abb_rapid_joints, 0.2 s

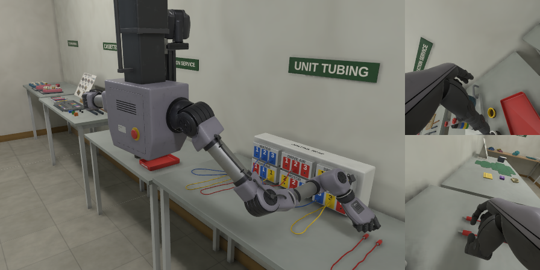R joints 12 40 75 3 -75 108, 485 -675 48, 40 -3 -91, -25 -96 -8, 9, tips 16 29 108, 22 64 109, 5 43 74, -11 40 66, -27 38 59. L joints -2 81 132 36 -77 46, 469 482 298, 9 34 -94, -98 -12 -14, 96, tips 15 12 123, 26 -105 124, 5 -106 125, -16 -106 122, -40 -102 103. Torso joints 460. Base. Camera -666 -934 730, 69 66 -31, 70 -72 1
T_ROB_R: MoveAbsJ [12.4,40.0,74.9,3.2,-74.9,108.4], vmax, fine, tool0;
T_ROB_R: g_MoveTo 9.1;
T_ROB_R: Set_thumb [15.6,29.4,108.3];
T_ROB_R: Set_index [22.4,63.5,109.2];
T_ROB_R: Set_middle [5.0,43.3,74.5];
T_ROB_R: Set_ring [-11.3,40.0,66.4];
T_ROB_R: Set_little [-27.1,37.9,59.1];
T_ROB_L: MoveAbsJ [-1.9,80.8,131.5,36.4,-77.2,46.4], vmax, fine, tool0;
T_ROB_L: g_MoveTo 96.0;
T_ROB_L: Set_thumb [15.0,12.0,123.1];
T_ROB_L: Set_index [25.9,-105.4,124.4];
T_ROB_L: Set_middle [5.0,-106.2,125.3];
T_ROB_L: Set_ring [-16.1,-106.3,121.7];
T_ROB_L: Set_little [-39.7,-102.0,103.2];
Set_torso [460.2];
Set_base [0.0,0.0,0.0];

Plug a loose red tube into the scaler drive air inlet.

T_ROB_R: MoveAbsJ [13.4,38.4,68.4,1.1,-69.0,107.8], vmax, fine, tool0;
T_ROB_R: g_MoveTo 9.3;
T_ROB_R: Set_thumb [15.5,29.4,108.3];
T_ROB_R: Set_index [22.0,63.6,109.2];
T_ROB_R: Set_middle [5.0,43.4,74.6];
T_ROB_R: Set_ring [-11.3,39.3,66.2];
T_ROB_R: Set_little [-27.4,37.9,59.2];
T_ROB_L: MoveAbsJ [-1.8,80.6,131.5,36.4,-77.4,46.3], vmax, fine, tool0;
